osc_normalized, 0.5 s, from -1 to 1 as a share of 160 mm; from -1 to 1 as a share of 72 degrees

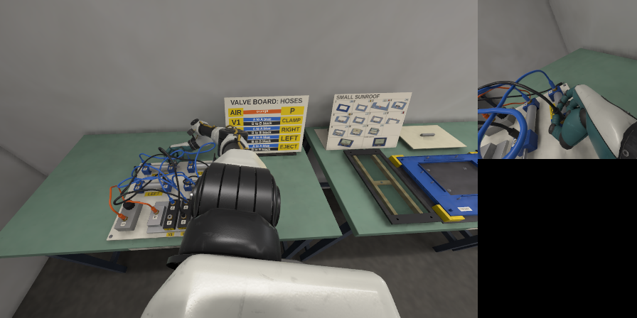R 379 -551 63, 33 82 -47, 93 -37 1, 0, tips 20 37 105, 19 59 109, 6 46 62, -10 43 56, -22 42 51. Base. Head -85 49. Camera -3 -80 680, 6 -65 -75, -100 -9 0

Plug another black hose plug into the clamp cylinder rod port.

[-0.009, 0.006, -0.017, 0.000, 0.000, 0.000, 1.00, 0.000, 0.000, 0.000, 0.000, 0.000, 0.000, 0.000, 0.000, 0.000, 0.000, 0.000, 0.000, 0.000, 0.000, 0.000, 0.000, 0.000, 0.000, 0.000, 0.000]
